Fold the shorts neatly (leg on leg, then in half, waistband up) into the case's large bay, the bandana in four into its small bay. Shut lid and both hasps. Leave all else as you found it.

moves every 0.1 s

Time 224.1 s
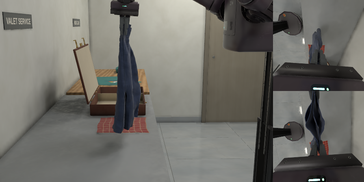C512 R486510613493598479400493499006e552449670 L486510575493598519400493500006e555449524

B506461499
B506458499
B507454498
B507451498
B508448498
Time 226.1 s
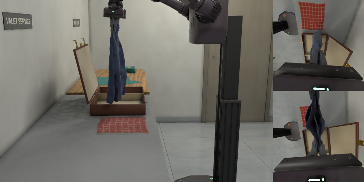C512 R467510741492598480400493502006e535449799 L466510703493598519400493502006e534449652

B508447498
B508449499
B507452499
B506456499
B506459498
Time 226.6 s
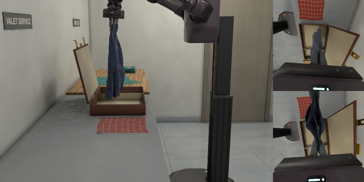C512 R463510773492598479400493503006e532449827 L462510735494598519400493503006e530449681

B506463499
B505467499
B504471499
B503475499
B503480500
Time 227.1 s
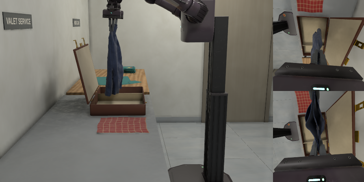C512 R461510791492598479400493503006e530449846 L460510754494598519400493503006e527449699

B502485500
B502490500
B501495499
hold
hold
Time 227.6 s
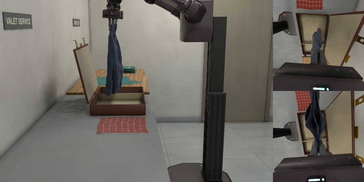C512 R461510796492598480400493503006e529449851 L459510759494598519400493504006e526449704

hold
hold
hold
hold
hold
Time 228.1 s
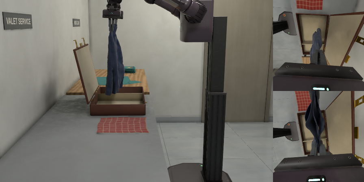C512 R461510796492598480400493503006e529449851 L459510758494598519400493504006e526449704

hold
hold
hold
hold
hold
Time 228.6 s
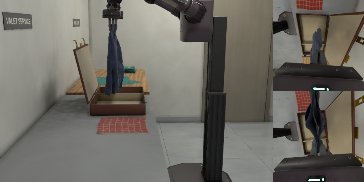C512 R461510796492598480400493503006e529449851 L459510758494598519400493504006e526449704

hold
hold
hold
hold
hold
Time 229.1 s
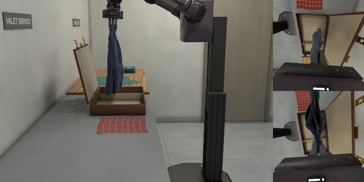C512 R461510796492598480400493503006e529449851 L459510758494598519400493504006e526449704

hold
R505499498 L505499498
R508500496e500498497 L508499496e502498497
R510500495e502496498 L511499494e504496494
R511499494e502496498 L512500493e505496492
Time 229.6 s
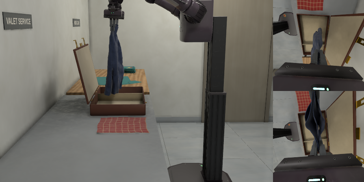C512 R463511794492598480400493503006e530448852 L462510756493598519400493503006e528448701

R512499493500499500500e502495497 L514500492e505495491
R513500492e503493497 L514500491500499499500e507494491
R514500491e504492497 L515500490e508493491
R515500491e504492497 L516500491e510493490
R516499490500499499500e504492496 L517500490e511492489
